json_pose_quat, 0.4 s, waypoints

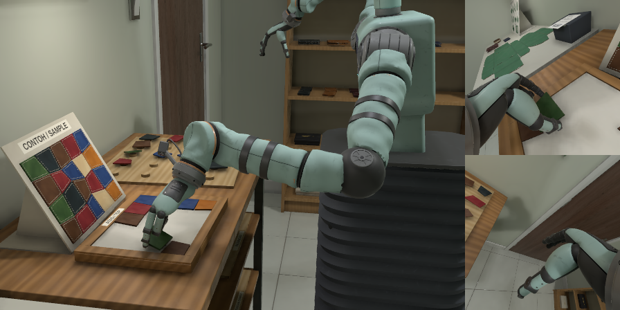R 360 -376 275, 0 0 -100, 91 -42 0, 81, tips 13 -10 103, 18 89 104, 3 90 105. L 469 548 46, 36 -5 -93, -8 -100 2, 36, tips 13 -4 105, 13 -68 105, 6 -37 54. Base. Camera 146 1393 486, 19 -93 -30, -98 -20 0
{"right": {"position": [0.360, -0.376, 0.275], "rotation": [0.000, -0.843, -0.538, -0.001], "gripper": 0.081, "thumb": [0.013, -0.010, 0.103], "index": [0.018, 0.089, 0.104], "middle": [0.003, 0.090, 0.105]}, "left": {"position": [0.469, 0.548, 0.046], "rotation": [0.018, 0.982, -0.038, 0.185], "gripper": 0.036, "thumb": [0.013, -0.004, 0.105], "index": [0.013, -0.068, 0.105], "middle": [0.006, -0.037, 0.054]}, "base": [0.000, 0.000, 0.000]}

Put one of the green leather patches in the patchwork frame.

{"right": {"position": [0.361, -0.377, 0.274], "rotation": [0.001, -0.843, -0.538, -0.002]}, "left": {"position": [0.470, 0.545, 0.045], "gripper": 0.021, "thumb": [0.013, -0.011, 0.105], "index": [0.013, -0.062, 0.104], "middle": [0.006, -0.038, 0.054]}, "base": [0.000, -0.001, -0.001]}
